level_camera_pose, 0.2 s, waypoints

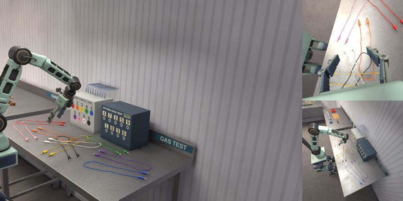R -569 587 1677, -48 87 14, 26 -1 97, 96. Base. Camera 741, 2 24 97, 100 -8 0
R358647669452587514526499597096 B500500500

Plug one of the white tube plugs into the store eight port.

R357655668452587513527500596057
